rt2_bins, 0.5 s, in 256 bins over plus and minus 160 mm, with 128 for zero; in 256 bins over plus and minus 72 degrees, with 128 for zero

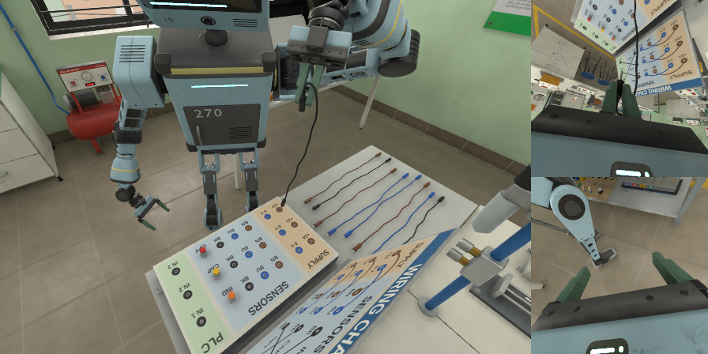R 75 -374 481, 27 63 -73, 90 -44 -5, 110. L 468 172 1302, 55 -32 -77, 51 86 0, 11. Base. Camera 902 30 1512, -72 12 -69, 14 99 3

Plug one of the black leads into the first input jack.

0 128 128 128 128 128 128 0 128 128 128 128 128 128 255 128 128 128
